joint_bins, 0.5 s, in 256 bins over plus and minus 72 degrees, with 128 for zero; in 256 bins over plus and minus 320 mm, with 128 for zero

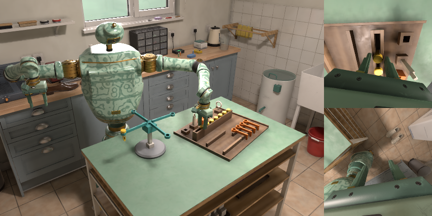R joints 106 84 -75 123 162 -144 98, 336 -393 274, -1 0 -100, 1 -100 0, 60. L joints 87 78 -91 96 115 -95 -24, 432 481 80, 0 0 -100, -95 -32 0, 37. Torso joints 339. Base. Camera 1694 -28 904, -87 19 -47, 21 98 -1

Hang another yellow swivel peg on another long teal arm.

128 128 128 128 128 128 128 139 128 128 128 128 128 128 128 1 128 128 128 128
